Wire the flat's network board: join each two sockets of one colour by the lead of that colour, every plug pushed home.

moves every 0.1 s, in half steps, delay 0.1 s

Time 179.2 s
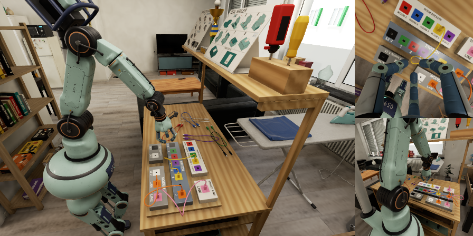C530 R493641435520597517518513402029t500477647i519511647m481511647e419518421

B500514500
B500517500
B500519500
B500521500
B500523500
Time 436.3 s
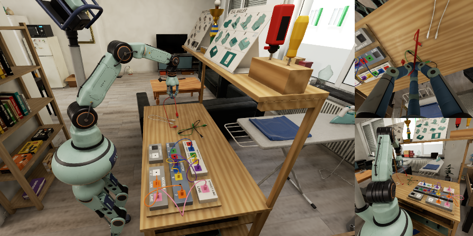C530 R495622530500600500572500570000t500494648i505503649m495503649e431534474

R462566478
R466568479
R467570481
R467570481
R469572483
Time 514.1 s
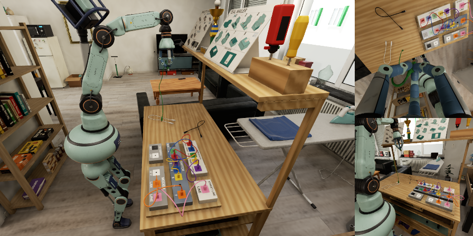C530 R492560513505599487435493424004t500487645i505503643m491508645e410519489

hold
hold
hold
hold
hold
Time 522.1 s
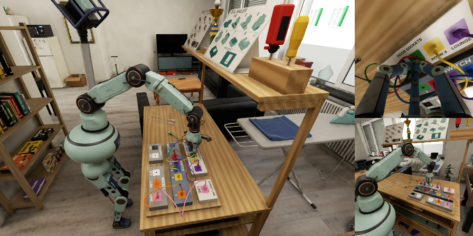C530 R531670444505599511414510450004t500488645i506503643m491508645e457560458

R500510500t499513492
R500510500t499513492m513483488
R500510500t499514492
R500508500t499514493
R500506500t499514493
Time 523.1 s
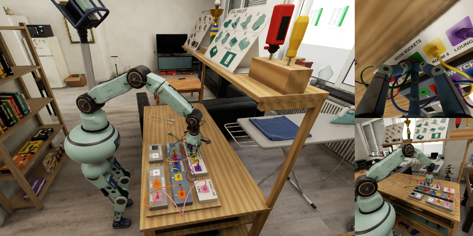C530 R531673444505599511414509450004t500488645i505503643m491508645e458562457

R500500500t499515492m514483488
Rt499515492
Rt499515492
Rt499515492
Rt499515492m515483487
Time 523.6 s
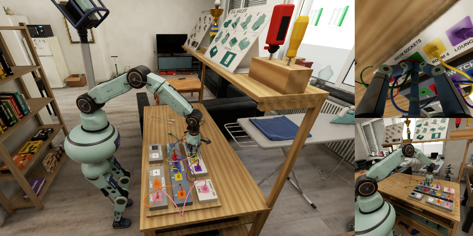C530 R531673444505599511414509450004t500487645i505502643m491508645e458562457

Rt499515492
R502502500t499522487i487493491m522479480
R501506498498498500500t499523485i485492489m524478477
R501510496496494501500t499523485
R503510493494492501500t499523485
R504508491493490504500t499522486m523478478
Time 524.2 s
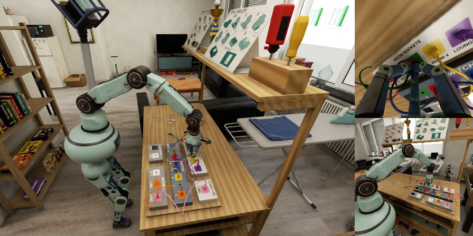C530 R531674444504600508416508447003t500488645i504502642m491508645e458563458

R504508491491488504500t498521486i487492490
R504510491492490502500t498521486
R502508491494494501500t500521488i481489484m525483480
R501508494496496501500
R501510496
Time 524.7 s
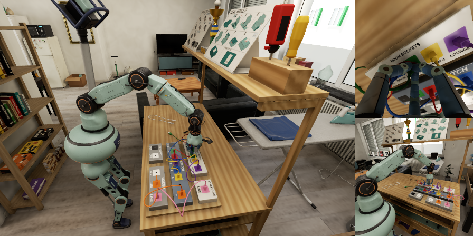C530 R532675442501600503419503441002t500489645i503502642m492508645e459565459

hold
hold
Rt500522486i480488482m526481478
R499512496t500524485i479487480m528480476
R500516498m528480475
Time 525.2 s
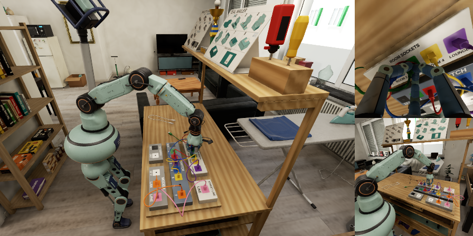C530 R532675442501600503420503440001t500489644i502502642m492509644e460565458

R500516498
R500516498
R498516499
R498516499
R500516498
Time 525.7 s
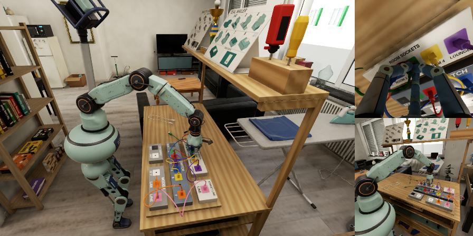C530 R532676442502600503420503440001t500489644i502502641m492509644e460566458

R500518498
hold
R498518499
hold
R500518498
hold
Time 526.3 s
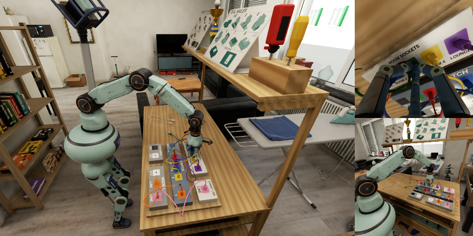C530 R532676442502600503420503440001t500490644i502502641m493510644e460566458

hold
R500506500t500520487i482489484m525481479
R498510499t500508495i495496495m512489491
R498508499t500493501i511506503m495499500
R498502499t500488502i517509505m489503502
R500492500t500488503i519511506m487503503
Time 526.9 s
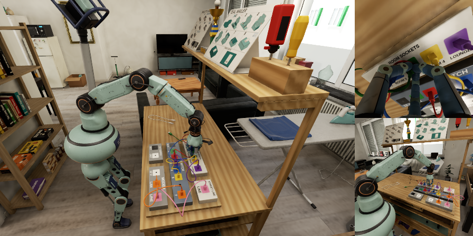C530 R532676442501600503420503440007t500486645i506503642m491510644e460566459

R500480498t500492502i517510505m488502503
R497464497499500496500t500498501i515509504m495500501
R495450497499500494500i512508503m499500500
R496430501498500492500i509506501
R496414507498494492500i505504500
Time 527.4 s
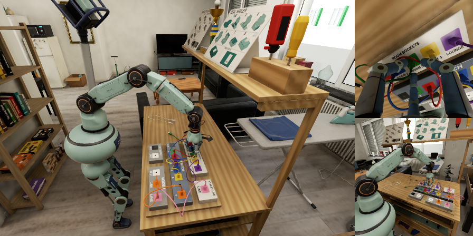C530 R531667442504600502420505440035t500477647i525514648m479512647e455557460

R491414514501476494500t500500499i496498499
R490422521501456494500i493496499m501500500
R489436523501442496500i493495499
R488450527504438499500i495497499
R487464532504438499500
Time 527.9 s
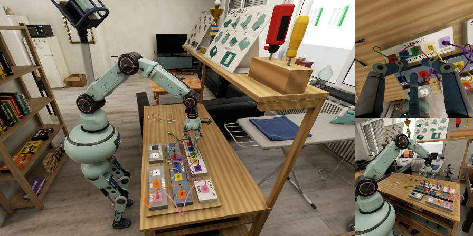C530 R529647447509599505446509416032t500477646i522512647m480512647e447545463

R486476536504438499500
R484488537506436501500
R484494537509436502500
R485498534508438500500
R485500534510438498500
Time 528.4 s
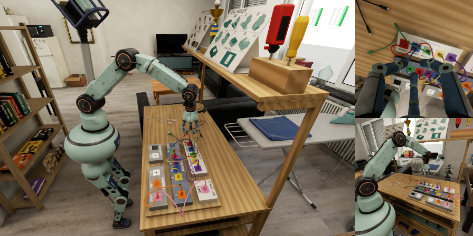C530 R525642457503599514502514401030t500477646i520511647m480512647e445542465

R485502534510438498500
R487502534512438497500
R487502534513440495500
R487500532513440495500
R487500532515440492500
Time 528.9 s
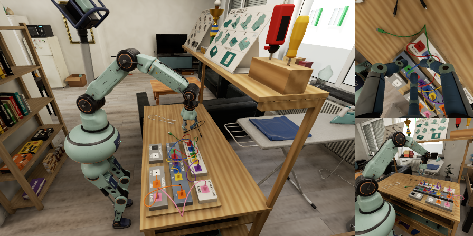C530 R521642467496597524556522420030t500477646i520511647m480512647e446543467

R487500532515440492500
R487500532516440490500
R487502532518440490500
R487504532518442490500
R489508531520442487500
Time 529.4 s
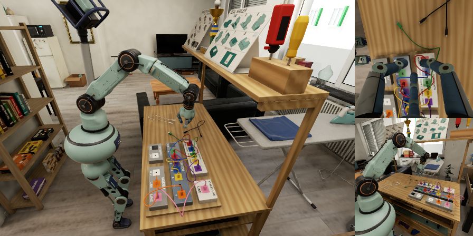C530 R517642476488593533591524466030t500477646i520511647m480512647e448545468

R488514529522442489500
R487520526524444488500
R487524526525444486500
R489526525525444486500
R489528525527444485500
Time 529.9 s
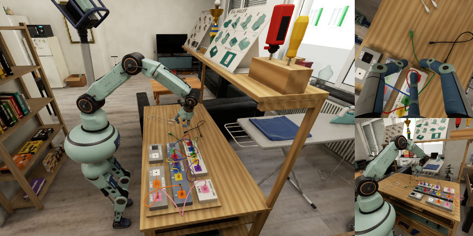C530 R513647484476586544595512528030t500477646i520511647m480512647e452550468

R489532525529448485500
R489534525531450483500
R489538525531450483500
R487542526535448482500
R488544527535452482500
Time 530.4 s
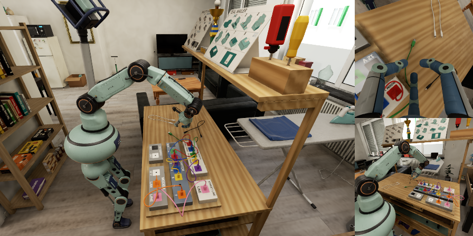C530 R510656491466578553574487566030t500477646i520511647m480512647e459561468

R488548527533458482500
R486552530529462485500
R486554530521474493500
R488552527511486502500
R489542523503492505500
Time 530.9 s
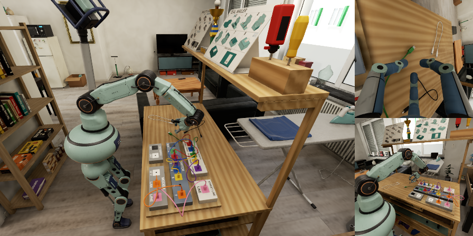C530 R506669499455567559546461580030t500477646i520511647m480512647e465575470

R493530516501496504500
R496518509
R497510505500500500500
hold
hold
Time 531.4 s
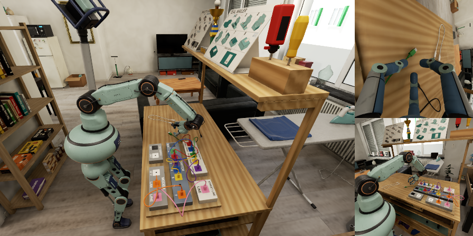C530 R504675502452566558545462581030t500477646i520511647m480512647e467579471

hold
R490506511
R478516521500502500500
R470524530500504502500
R466528530499504502500
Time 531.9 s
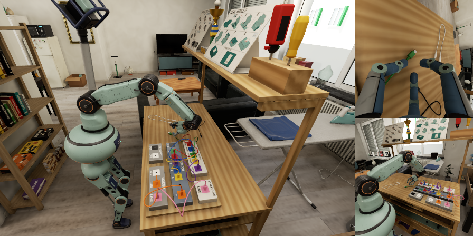C530 R500678506452565559546462580030t500477646i520511647m480512647e466577473

R466532530498504500500
R472532529
R479528523
R487522515
hold
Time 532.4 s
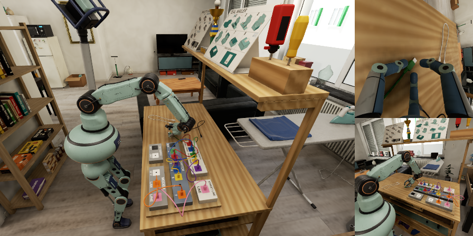C530 R494686513453566559547462580030t500477646i520511647m480512647e467577477

R499504502
hold
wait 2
R500504498
R500508498
R500510500
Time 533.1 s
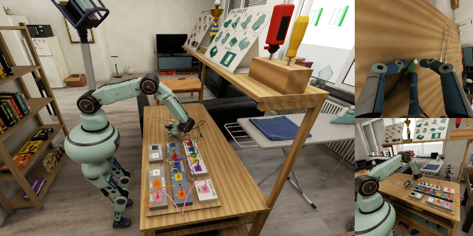C530 R493687513453566559547463580030t500477646i520511647m480512647e467578477

R500508502
R500500500
Rt500499501
hold
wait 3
R500506498t500501501i498499500m502498500
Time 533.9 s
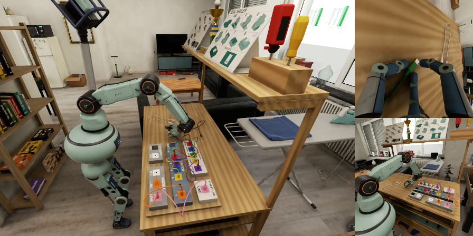C530 R493688513453566559547463580030t500477646i520511647m480512647e467579477

R500510498t500502500i497498499m504497499
R500510500502502500500t500504498i493496497m508495496
Rt500504499i493496497m507495497
hold
Rm503498499
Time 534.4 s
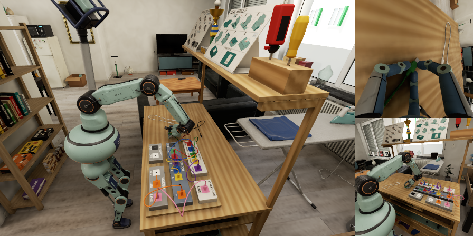C530 R493689513453565560548462579015t500484645i512507644m486509645e467580476

Rt500501500i498499500m504497499
hold
Rt500501500m504496498
R502502501t500502500i499499500
R502496501i499499500
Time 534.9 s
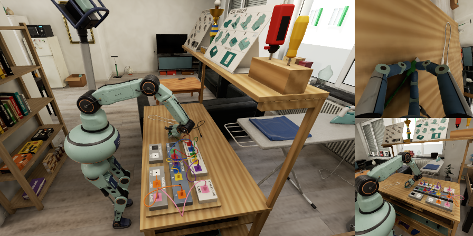C530 R493689513453565560548462579013t500484645i511506644m487509645e467580476

R500488502
R500476502
R500470500t500501500i502501501m501497500
R500478498
R500488500i501501501
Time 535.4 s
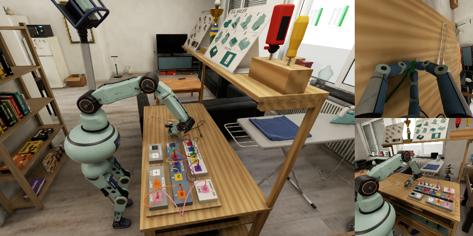C530 R493683513454565560548462579015t500483646i511506644m486508646e466575476

Rt500502499m503497498
hold
hold
R499486496496496499500t500506498i496498498m506495497
R499470494491494496500t500507497i495497497m507495496
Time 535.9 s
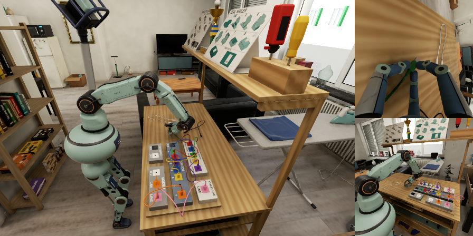C530 R493682512453566559547463580014t500484646i511506645m487508646e465574477

R498454492488490491500m507494496
R499444488485486487500i497498499m507493496
R500434484482482484500t500505498
R501430477481478482500t500506498m508492496
R500430473480472478500i498499499
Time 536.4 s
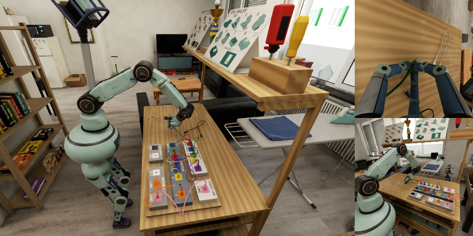C530 R494667508456580542531470590009t500485645i507504643m488509646e457557480

R499432469478468476500t500508497i497498498m509491495
R500434463479466472500t500510495i495497496m511490492
R500440457481464470500t500511494i494497496m513488491
R502450446480460466500t500512493i494497496m515487489
R502464440481458463500t500514493i493497496m517486488
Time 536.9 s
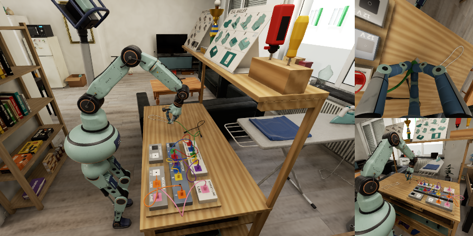C530 R494650496472595513493484598006t500486645i504502640m488509646e442538483

R501486434485460462500i494497497m517485488
R502508430489462463500t500513493
R505526431493466469500i496498498m517485487
R504536437494472473500
R504550448496478474500
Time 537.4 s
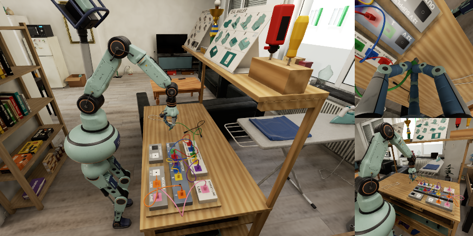C530 R497654476504600500456502590005t500486645i503502640m488508646e432530478

R504558454497482478500
R503562458498488484500
R505558458499492488500m517484487
R509538449500494492500
R509518442499498496500i497499499m517483486
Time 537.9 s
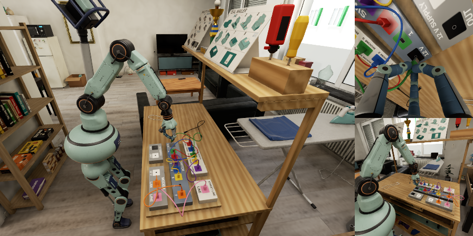C530 R499668463515599500448508585005t500486645i503502640m487508646e438534472

R508504447t500511494i500501501m515485489
R506500455t500509496i503503503m512486491
R505500468i498498499m514491492
R503500479
R502500489i496497497
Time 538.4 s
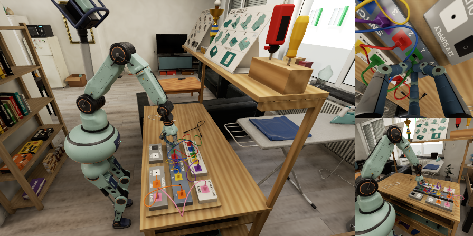C530 R500668454516599500449508585006t500486645i504503642m488509646e439536467

R501500494
hold
hold
hold
hold
hold
